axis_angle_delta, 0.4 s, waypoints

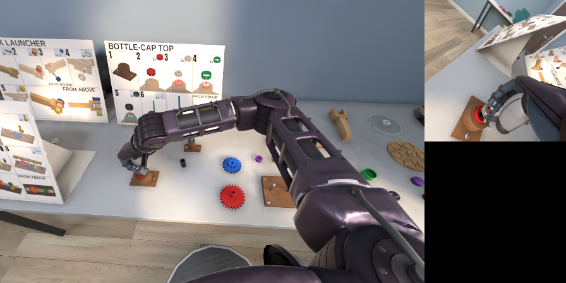R 429 119 70, 0 0 -100, 48 88 0, 14, tips 13 25 104, 20 53 106, 5 50 105, -9 36 47, -18 35 43. Base. Head -16 52. Camera 123 -22 521, 59 -17 -79, -28 -96 0

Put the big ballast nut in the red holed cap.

position: 0.0 0.0 -0.9; rotation: 0.11 0.11 -0.99 0.5; gripper: 0.0; thumb: 0.2 1.3 -0.4; index: -0.2 -0.9 -0.3; middle: 0.0 -0.3 -0.1; ring: 0.0 0.0 0.0; little: 0.0 0.0 0.0
base: 0.0 0.0 0.0
